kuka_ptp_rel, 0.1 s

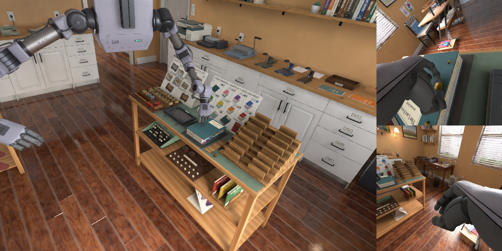R joints 5 65 81 117 -77 -41, 420 -479 307, -19 49 -85, 81 57 15, 14, tips 15 32 125, 22 62 125, 5 61 126, -11 40 66, -27 37 60. L joints -35 39 105 58 -34 -38, 266 403 52, 0 1 -100, -84 54 0, 8, tips 15 -30 107, 22 -61 109, 5 -45 62, -12 -42 56, -28 -39 51. Torso joints 628. Base. Camera 1247 -357 867, -68 46 -56, 51 86 8

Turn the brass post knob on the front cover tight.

R: GRIP(13.9)
L: PTP_REL {A1 3.42, A2 0.52, A3 -2.53, A4 5.58, A5 -7.89, A6 -12.40}
L: GRIP(0.0)
